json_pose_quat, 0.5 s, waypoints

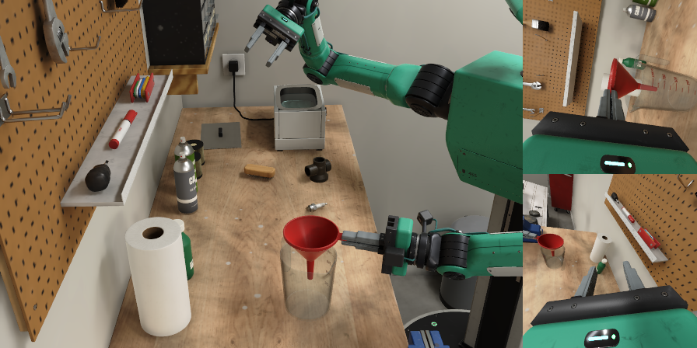R 462 -493 463, 89 21 -40, 41 -75 53, 50. L 605 -105 203, 47 -88 0, 0 -1 -100, 2. Camera 1367 448 906, -59 -62 -51, -71 70 -3
{"right": {"position": [0.462, -0.493, 0.463], "rotation": [0.105, 0.764, 0.341, 0.538], "gripper": 0.050}, "left": {"position": [0.605, -0.105, 0.203], "rotation": [0.170, -0.174, 0.684, -0.688], "gripper": 0.002}}

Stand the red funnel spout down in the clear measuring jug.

{"right": {"position": [0.461, -0.493, 0.463]}, "left": {"position": [0.605, -0.104, 0.159], "gripper": 0.000}}
